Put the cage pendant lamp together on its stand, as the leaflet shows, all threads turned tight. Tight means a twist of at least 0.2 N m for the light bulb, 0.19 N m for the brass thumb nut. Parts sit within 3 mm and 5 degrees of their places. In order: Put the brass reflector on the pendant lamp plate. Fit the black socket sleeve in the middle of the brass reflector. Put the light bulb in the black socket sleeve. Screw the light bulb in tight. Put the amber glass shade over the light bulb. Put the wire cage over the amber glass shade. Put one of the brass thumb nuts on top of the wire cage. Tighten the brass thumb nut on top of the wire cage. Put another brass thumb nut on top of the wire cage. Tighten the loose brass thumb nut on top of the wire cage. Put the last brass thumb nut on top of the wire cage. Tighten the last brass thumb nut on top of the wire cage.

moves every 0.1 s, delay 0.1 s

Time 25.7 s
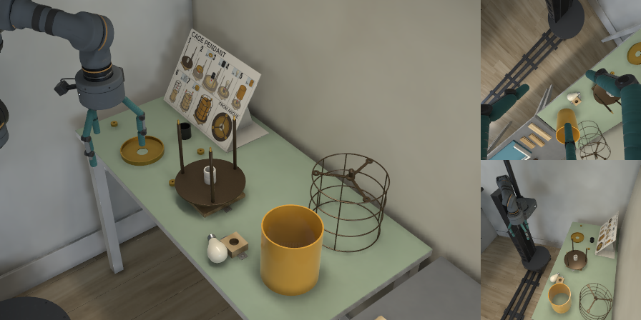C539 R420723531499600500440499580128e364644544

hold
R500502500
R500509500e500509500
R500517500e500518500
R500523500e500522500
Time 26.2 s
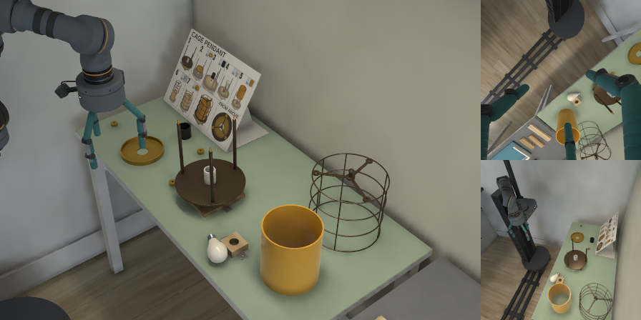C539 R420728531499600500440499580128e364648544

R500526500e500521500
R500524500e500521500
R500521500e500521500
R500520500e500521500
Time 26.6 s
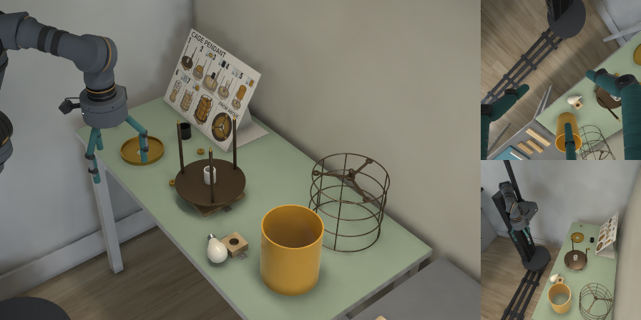C539 R420737531499600500440499580128e364657544

R500520500e500521500
R500519500e500521500
R500515500e499520500
R500508500e499513500
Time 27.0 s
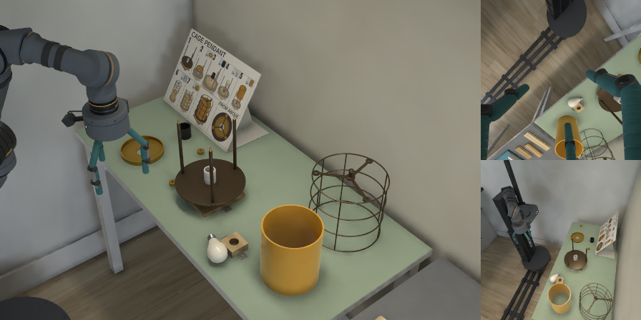C539 R420745531499600500440499580128e364667544

hold
hold
hold
hold
R499504511500500500460
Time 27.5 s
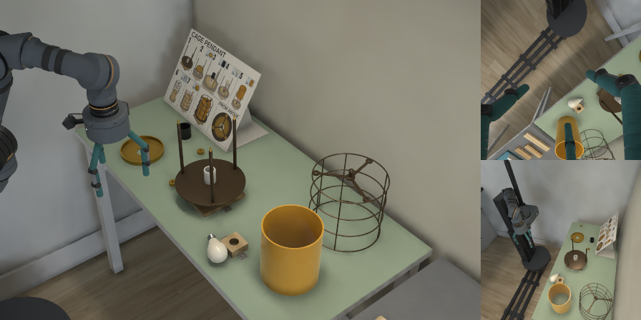C539 R420746531499600500440499580128e364668544

R499509524500500500460
R499514538500501500460
R499517549500502500460
R498520554500503500460
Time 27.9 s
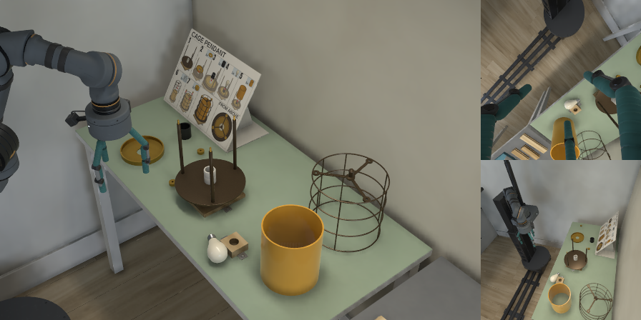C539 R420750543499600500441499581112e363667551

R497522556500503500460
R497522557501504500460
R498522556501504499460
R498524556501504499460
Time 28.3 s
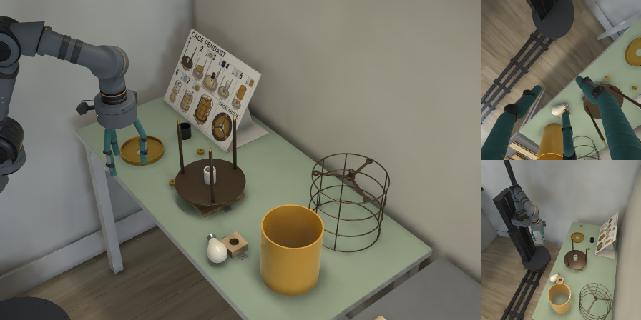C539 R419760567499600500446499584076e365667562

R497524556500504500460
R497525556500504500467
R497526556501504500500
R497527555501504500500
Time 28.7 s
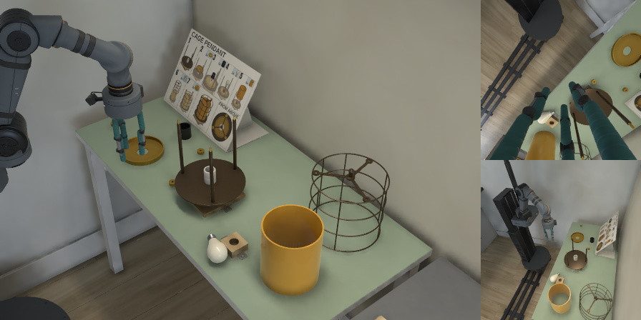C539 R418771592499600499451500587040e371669576

R498527553501504499500
R498529554501504499500
R498530553501504499500
R498531552501504499500
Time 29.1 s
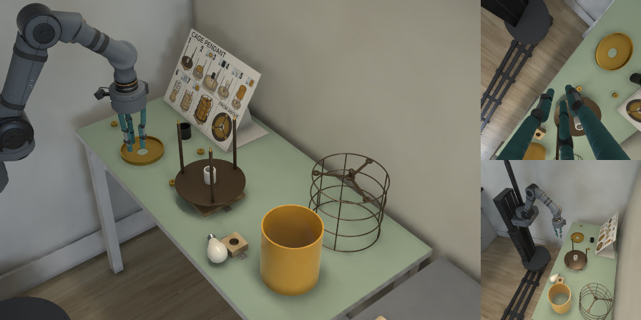C539 R417783615499600499456500590030e378675594

R499533551501504499500
R499535549501504499500
R499538547501504500500
R499541543501504500500
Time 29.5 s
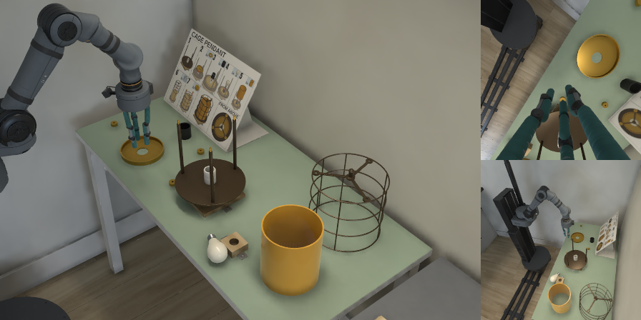C539 R416798637499600499462501592030e384685613

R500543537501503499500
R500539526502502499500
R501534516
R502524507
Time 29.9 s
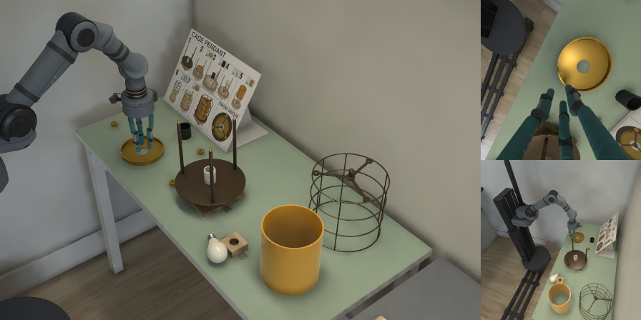C539 R415816651499600499465500594030e388699626

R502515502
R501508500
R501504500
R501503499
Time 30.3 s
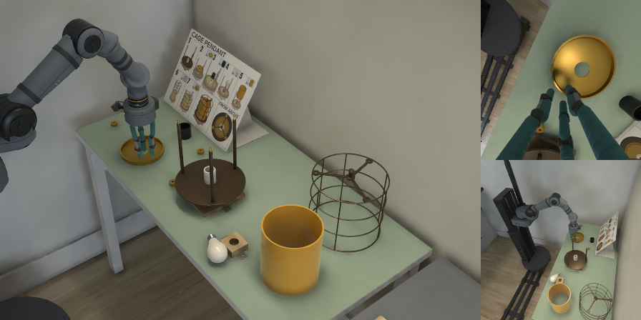C539 R415822652500600500466500594030e389702627

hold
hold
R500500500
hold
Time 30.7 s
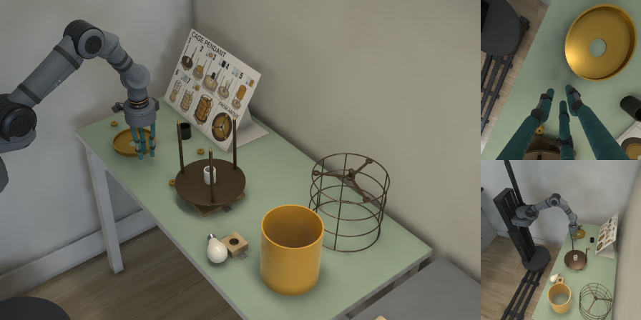C539 R416822652500600500466499594030e389702627

hold
R494498508
R489496515
R485497520
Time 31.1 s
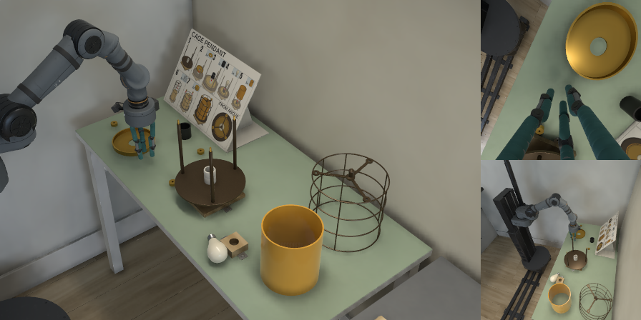C539 R414822654500600501466499594030e388702629

R486499519
R489500515
R493500510
R495500505
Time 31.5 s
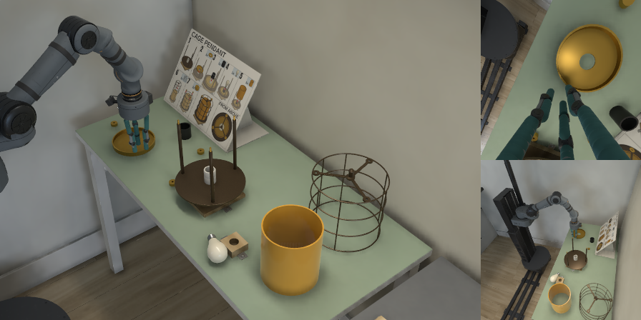C539 R409821661500600500466500594030e384702634

R497500503
R498500502
hold
R500500501
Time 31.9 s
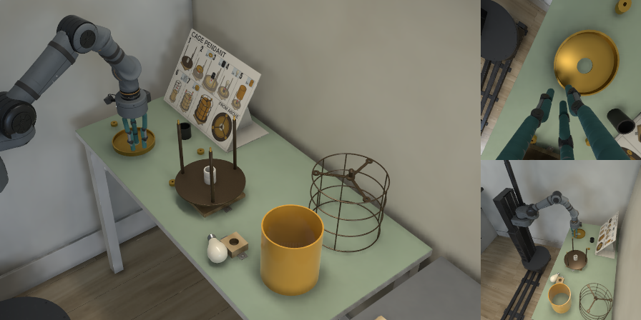C539 R408821663500600500465500594030e383702634

hold
R500500500
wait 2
R499512501
R498524503
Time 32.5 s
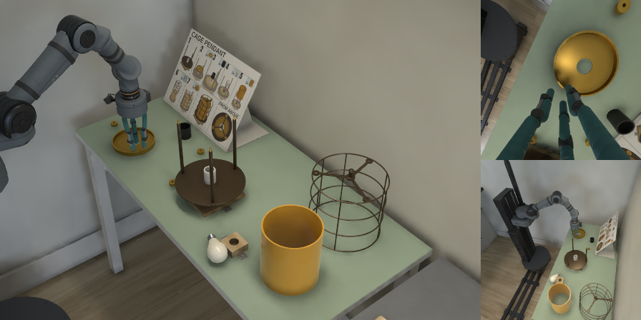C539 R408823663500600500465500594030e384703635

R499524503
R500518501500501499488
R500510500
R499504500500500500471
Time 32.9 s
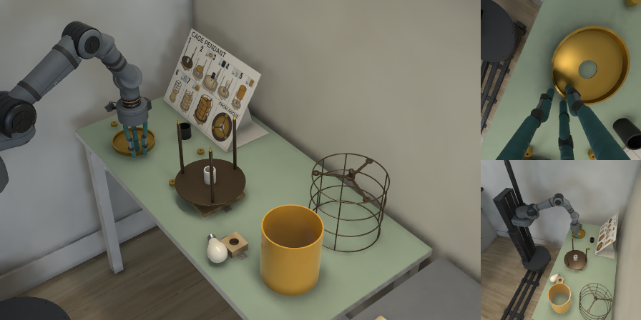C539 R407832664500600500466500594024e385709638

R500501501
hold
hold
hold
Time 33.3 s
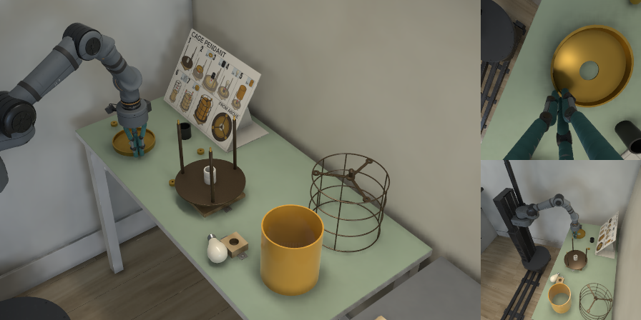C539 R407832664500600500466500594008e385710638

hold
hold
hold
R500489500
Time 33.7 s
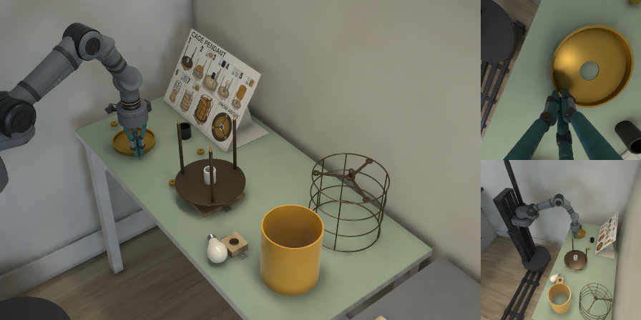C539 R407832664500600500466500594007e385710638

R500475499500501500500
R500460499500504500500
R501449498500508500500
R503442496500515500500e489466478
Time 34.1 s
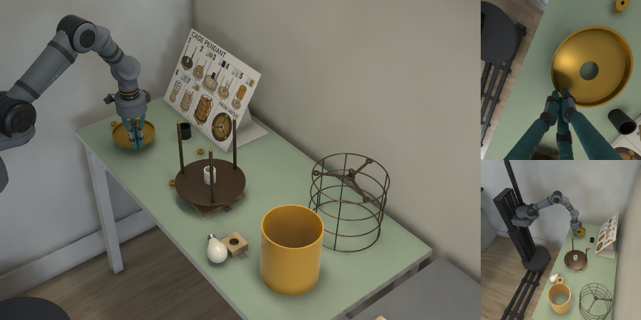C539 R408813663501600500474500597007e381698634

R505440493500521501500
R508439490501524501500
R510440487501525500500
R513441484500525500500
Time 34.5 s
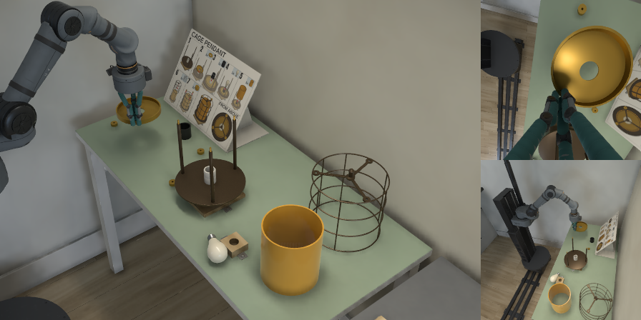C539 R411787659501600501510499600007e376684622

R517443480500525500500
R522448474500525501500
R526453469500525501500
R530459464500525500500
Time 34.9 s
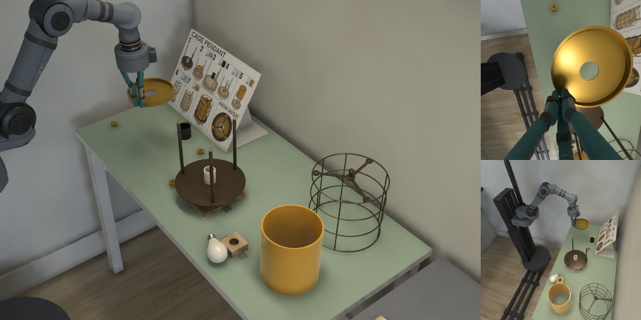C539 R419768649501600500541499591007e375678612

R533466460501525500500
R536474456501525500500
R538482454500525499500
R540490453500525499500
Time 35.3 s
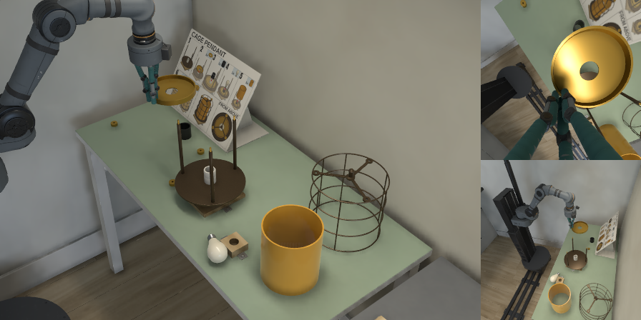C539 R434756631501600500572499570007e381678603

R539496453501524499500
R537503455501521499500
R534511459501517499500
R525522471500511499500
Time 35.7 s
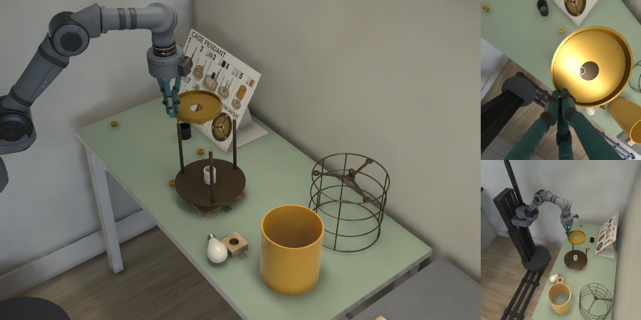C539 R450757611501600501590498544007e392683594

R516532482500506499500
R508543493
R503553498
R500558502
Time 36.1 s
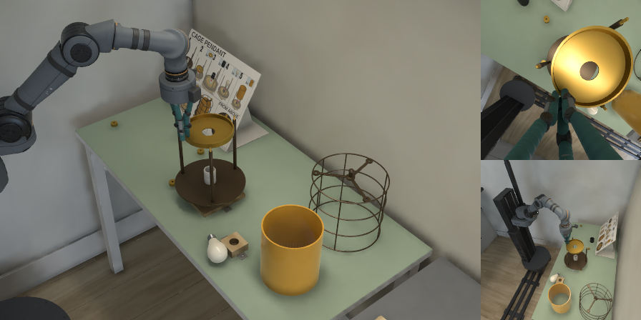C539 R454779606501600501592499539007e398688592

R500558502
R500550502
R499539502
R499525502
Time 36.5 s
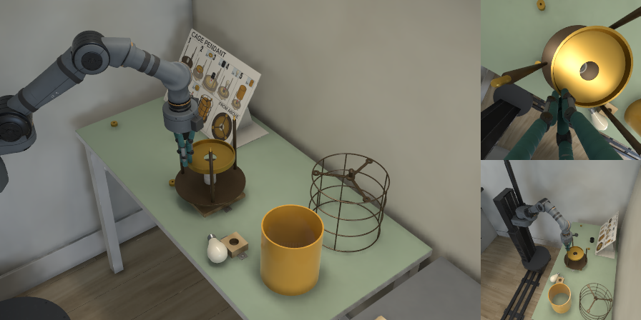C539 R454798606501600501592499539007e403695594

R499515501
R500508500
R500504500
R500502500
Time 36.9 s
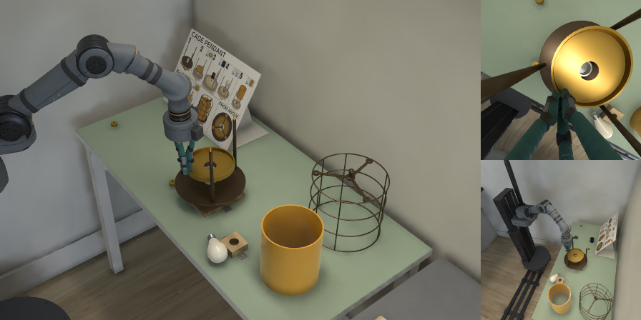C539 R454802606502600501592498539007e404697595

hold
hold
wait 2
R499507502
R497514504499500500500
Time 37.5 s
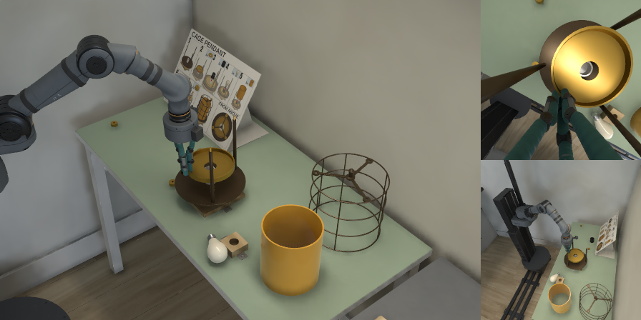C539 R454804607502600501592498539007e404698595

R498520503
R500522502
R500522500
R500519500
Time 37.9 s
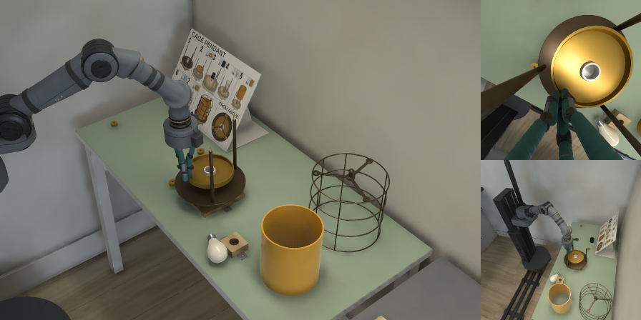C539 R453813607501600500592499539007e407703597

R500514500
R500510500
R500505500
hold
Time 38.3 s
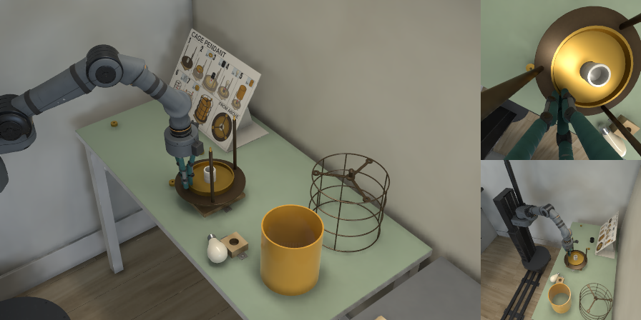C539 R453818607501600500592499539007e408706597

hold
R501500500500500500510
R501500500500500500519
hold
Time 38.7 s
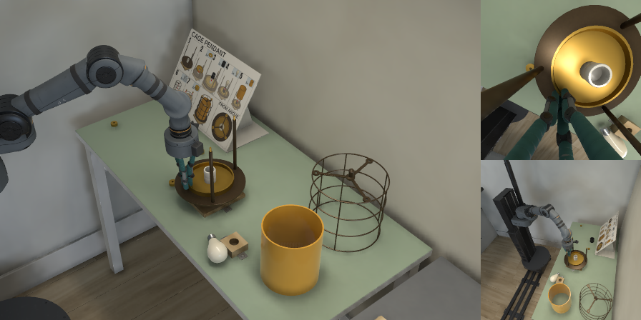C539 R453818607501600500592499539010e408706597

R500499500
hold
hold
hold
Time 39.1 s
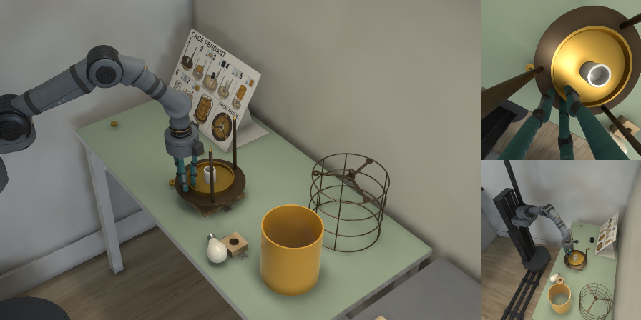C539 R453818607501600500592499539026e408706597

R499489500
R499476500500500500538
R500462500
R500453500
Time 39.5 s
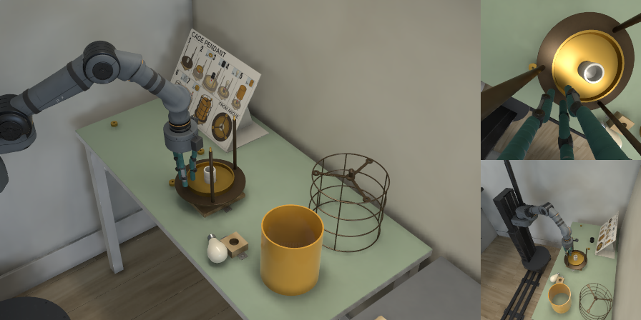C539 R453808607502600500592498539032e405700596

R500445500501501499500e484472490
R497443500
R489447500502500499500
R479454504502500498500
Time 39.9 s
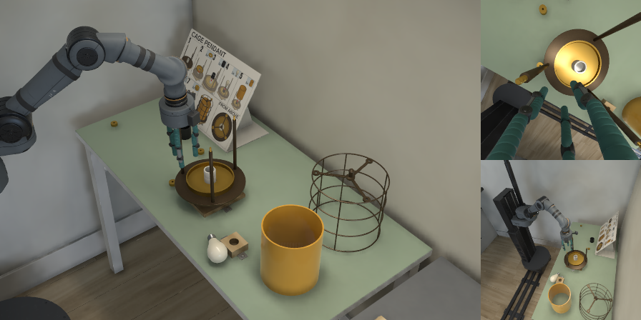C539 R452785607504600502592495538064e396687593

R465461508502501498500
R454467511502501498500
R448475516502500498500
R448481521502500499500
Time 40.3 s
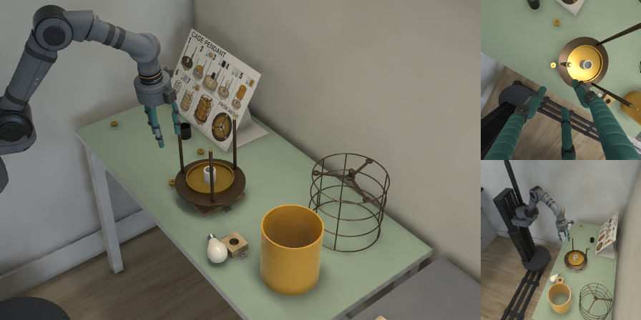C539 R434770612509599505592489537064e376672591

R456488529502500499500
R467494537502501499500
R477499547502501499500
R485502555502500499500
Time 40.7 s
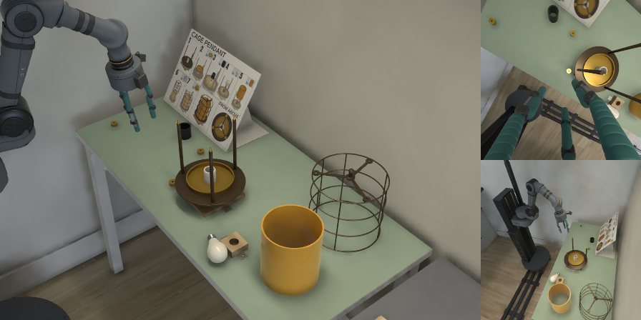C539 R419767628513599508592485536064e363668597

R493505560502500499500
R500507561502500498500
R507510560503500497500
R512513558503501497500
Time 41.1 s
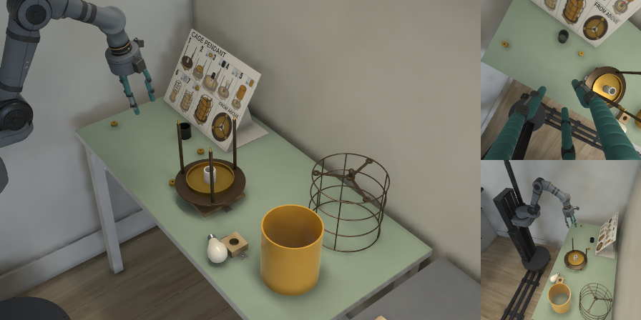C539 R419770654515598511592482535064e365672613

R517516555503501497500
R522520553504500497500
R526527548504500496500
R528533542504501496500
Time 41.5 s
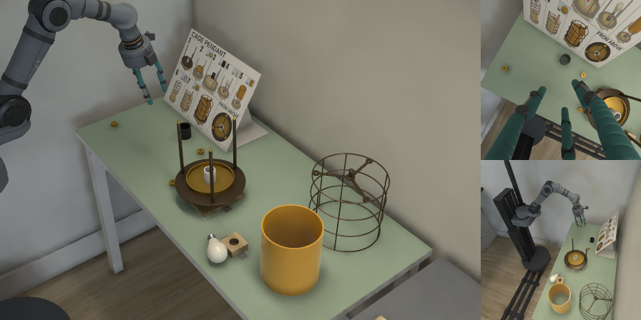C539 R427779676519597514591477534064e373684629

R526541533504501496500
R523548523504500496500
R520553516
R517553512503500497500
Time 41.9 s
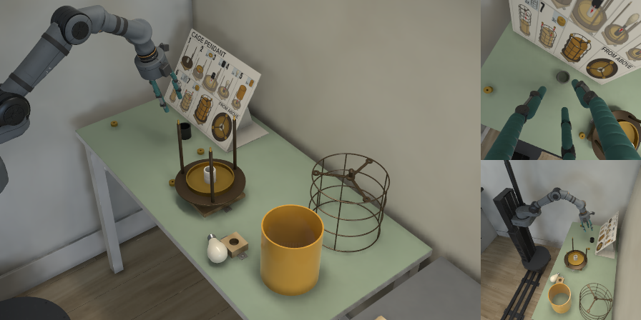C539 R437799687522596517591473532064e381701639

R514546509
R511535506
R508524503
R506515501
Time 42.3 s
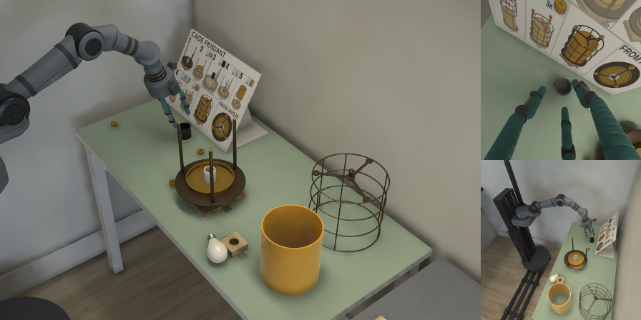C539 R441815691524595518590471532064e386714643

R504508501
R502504501
R501502501
hold
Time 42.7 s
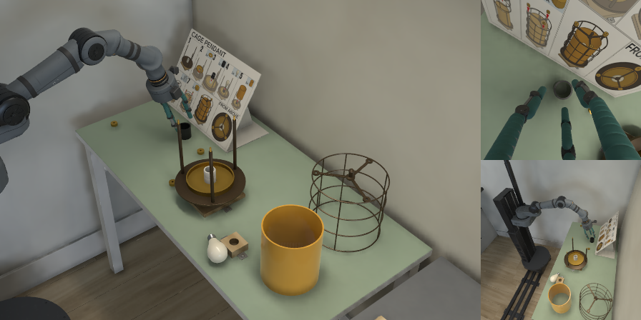C539 R442817691525595519590471532064e386717643

R500501500
hold
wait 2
R504508498
R507515498
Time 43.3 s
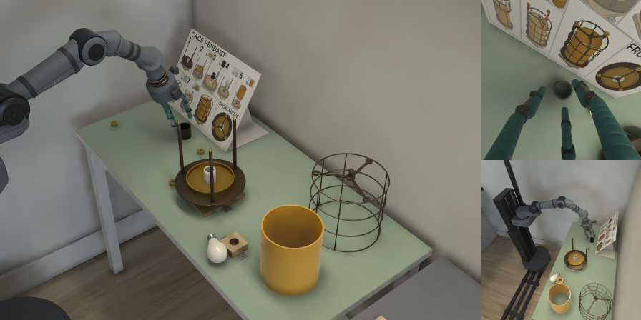C539 R442819691525595519590470532064e387718643

R508518499
R506516502
R504513502
R503510502501500500479
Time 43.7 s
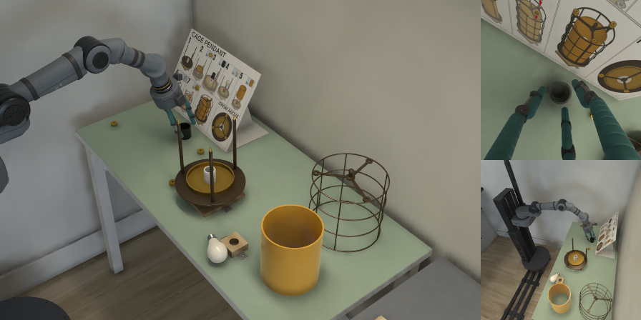C539 R445825691524595518590471532064e389726644

R502506501
hold
hold
hold
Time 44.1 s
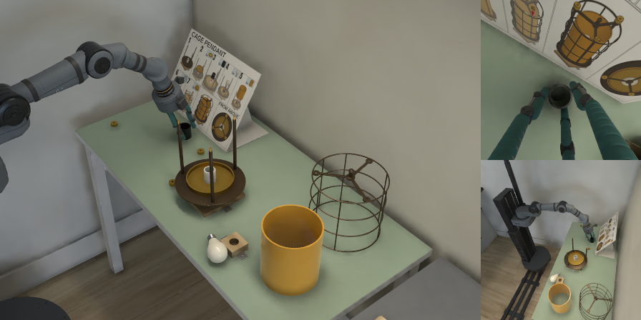C539 R446827691524595519590471531050e389727643

hold
hold
R500500500500500500490
hold
hold
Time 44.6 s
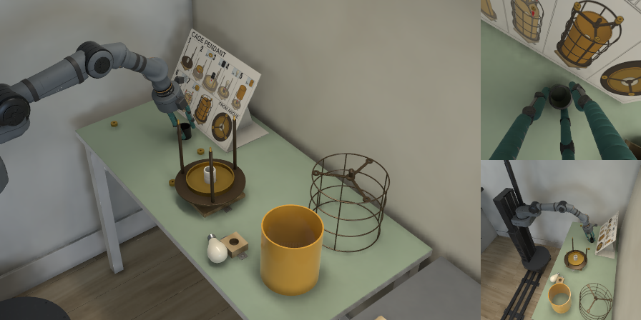C539 R446827691524595519590471531049e389727643

hold
hold
R500489500499500500500
R500477500499499500500
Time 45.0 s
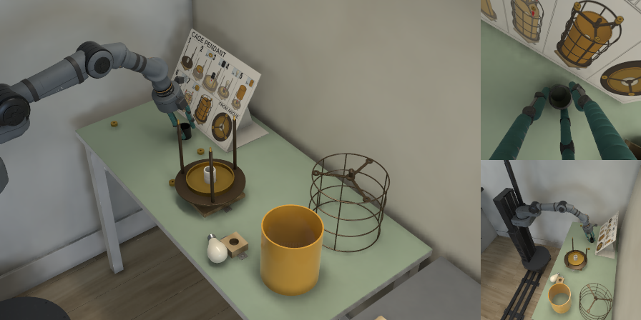C539 R446826691524595519590471532049e389726643

R499473500498498501500
R499477499498497502500
R500486500
R500495500
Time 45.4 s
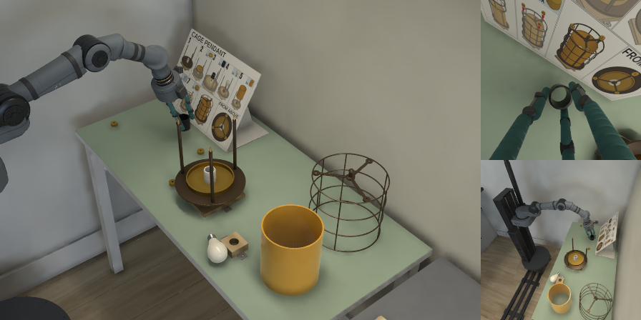C539 R446816691522596518590473535049e389721643

hold
hold
B500499500
B500490500
B500475500
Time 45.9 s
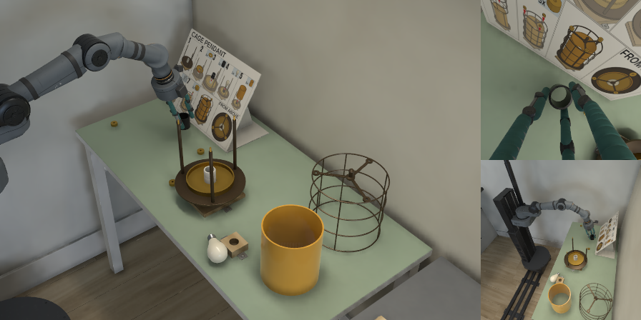C539 R445816691522596518590473535049e389721642

B500462500
B500457500
B500463500
B500478500
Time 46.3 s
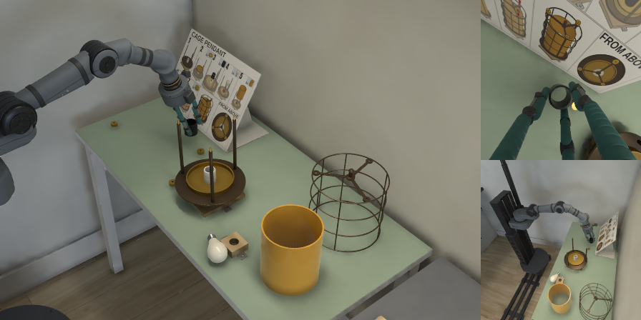C539 R456816678522596518590473535049e400721628

hold
hold
hold
hold
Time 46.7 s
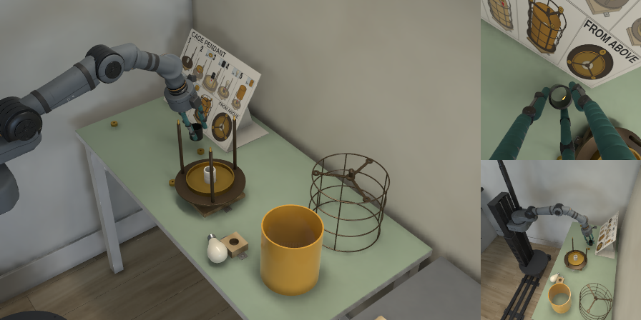C539 R457816676522596518590473535049e400721627

hold
hold
hold
R500489499
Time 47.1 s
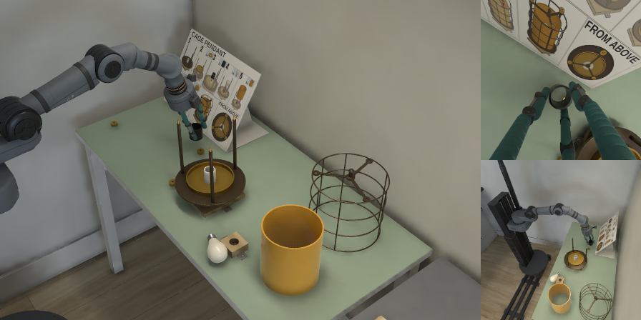C539 R457816676522596518590473535049e400721627

R501477498
R502464494500499500500
R502456488500497501500
R504451479500496501500
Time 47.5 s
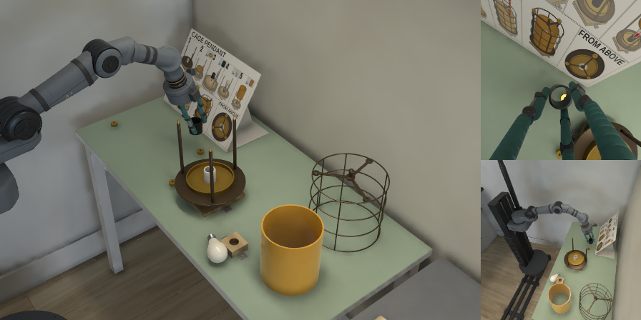C539 R458805674522596518589472536049e399711623

R506453471500496501500
R509458461500496500500
R511466454500495500500
R513475448501495501500
